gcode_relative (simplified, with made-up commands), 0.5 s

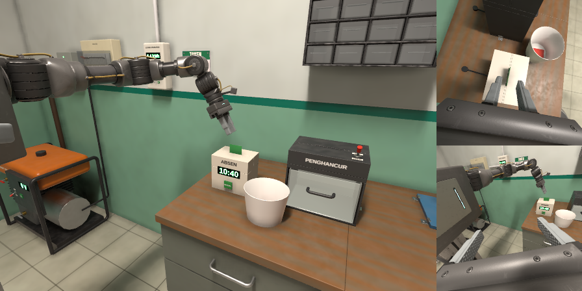R 427 -66 435, -35 90 -26, 92 39 10, 110. L 524 685 244, 51 -8 -86, -17 -99 0, 30. Camera 782 -193 516, -31 89 -35, 94 33 0

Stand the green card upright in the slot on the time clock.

T1 G91 G1 X0.0 Y0.1 Z0.0
T2 G91 G1 X-1.6 Y0.2 Z7.0
